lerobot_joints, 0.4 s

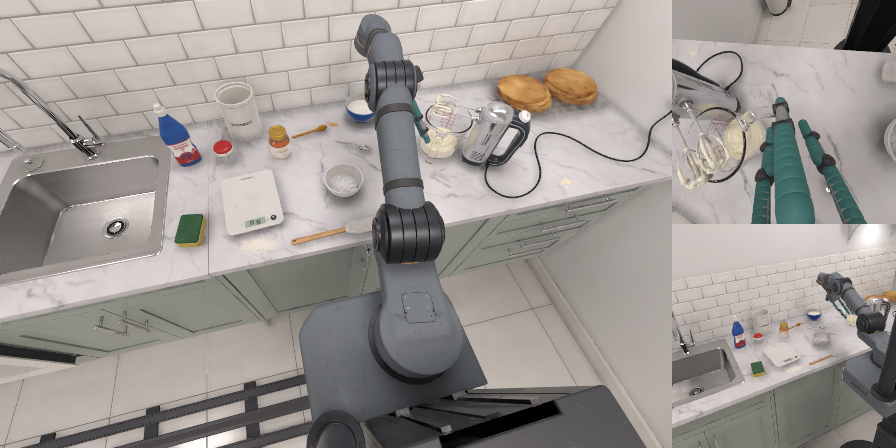R joints 10 -1 63 41 -75 125 74, 580 -242 1046, -45 -44 -78, -78 62 10, 48. Torso joints 820. Base. Camera 6 152 1638, 50 -12 -86, -24 -97 0
{"j1.pos": 10.2, "j2.pos": -0.6, "j3.pos": 62.7, "j4.pos": 41.1, "j5.pos": -74.6, "j6.pos": 124.7, "j7.pos": 74.3, "grip.pos": 37, "t1.pos": 819.6, "forward.pos": 0.0, "left.pos": 0.0, "turn_left.pos": 0.0}

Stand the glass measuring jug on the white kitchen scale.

{"j1.pos": 10.2, "j2.pos": -0.1, "j3.pos": 64.4, "j4.pos": 38.3, "j5.pos": -76.1, "j6.pos": 126.3, "j7.pos": 73.9, "grip.pos": 37, "t1.pos": 819.6, "forward.pos": 0.0, "left.pos": 0.0, "turn_left.pos": 0.0}
